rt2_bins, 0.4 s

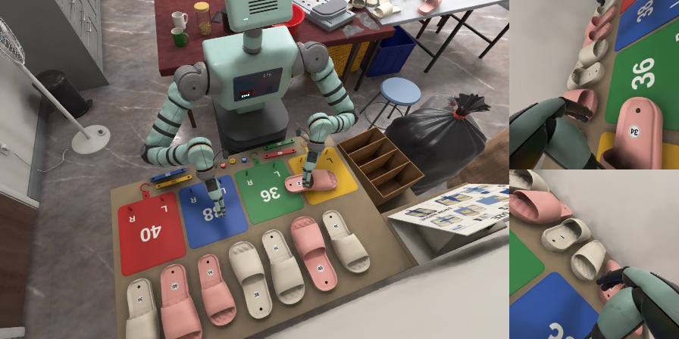R 445 -257 926, 0 0 -100, 100 0 0, 81, tips 13 -16 100, 18 95 101, 3 95 102. L 435 104 892, 11 12 -99, -79 61 -1, 81, tips 13 13 102, 17 -92 103, 3 -92 103. Base. Camera 800 -242 1715, -48 16 -86, 31 95 0

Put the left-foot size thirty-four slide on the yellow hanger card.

0 128 128 128 128 128 128 0 128 128 128 128 128 128 128 128 128 126 110 125 146 116 212 0 128 128 128 128 128 128 128 128 128 128 128 128
